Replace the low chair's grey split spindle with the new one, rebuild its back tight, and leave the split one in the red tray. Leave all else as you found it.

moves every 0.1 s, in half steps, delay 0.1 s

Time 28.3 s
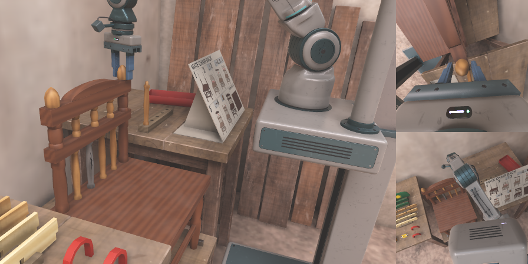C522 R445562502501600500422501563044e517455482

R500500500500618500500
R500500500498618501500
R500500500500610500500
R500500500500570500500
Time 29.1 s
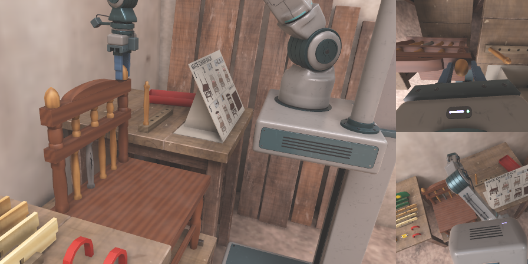C522 R445562502500600499520501598044e515458471

R500500500500450500482
R500500500500400500500
R501498502501380502500
R501498502501380502500
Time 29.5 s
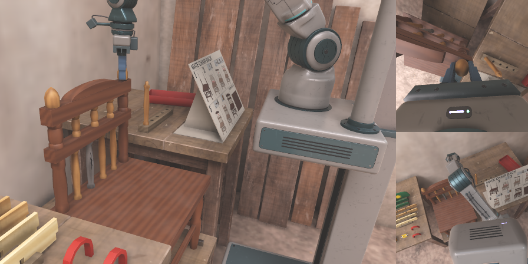C522 R445562502500600499484501599030e515457474

R501498502502380499500
R501498502502380499500
R501498502500382500500
R501498502500382500500
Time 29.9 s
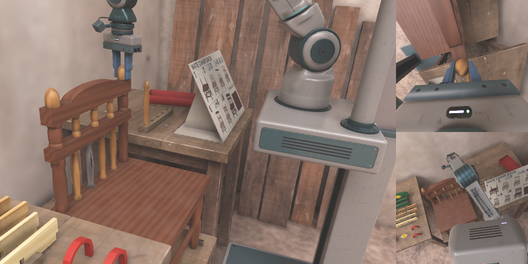C522 R445562502500600500408500539030e517455482

R501498502500380500500
R501498502500380500500
R501498502502382499500
R501498502502382499500
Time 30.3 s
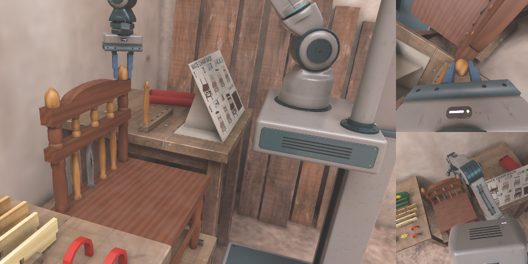C522 R445562502500600499407500463030e518454490

R501498502502380499500
R501498502502380499500e505502542
R501498502502380499500
R501500502502382499500
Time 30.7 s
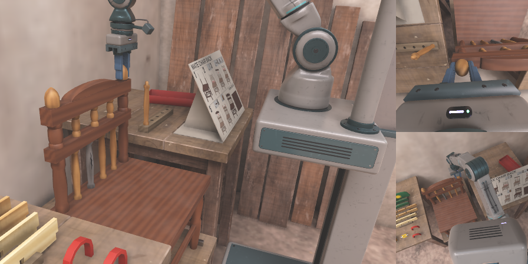C522 R445561502500600500482500402030e519454498

R501500502502382499500
R501500502502380499500
R501500502502380499500
R501500502502380499500
